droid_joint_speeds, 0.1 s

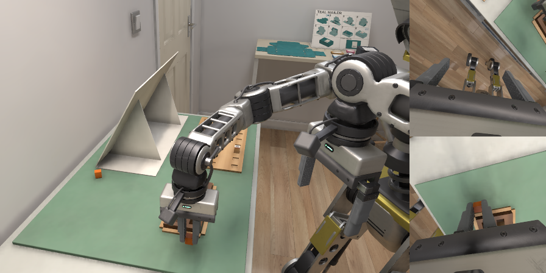R joints 78 1 -76 46 -108 92 -17, 564 -23 51, 0 0 -100, 87 -49 0, 17. L joints 109 40 -86 110 -70 99 -108, 381 135 237, 0 0 -100, 0 -100 0, 110. Torso joints 418. Base. Camera 703 431 570, -30 -82 -49, -95 32 3

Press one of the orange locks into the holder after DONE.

[0.18, 0.31, 0.09, 0.29, 0.12, 0.25, -0.03, 1.00, 0.00, 0.00, 0.00, 0.00, 0.00, 0.00, 0.00, 0.00, -0.001, 0.000, 0.000, 0.00]
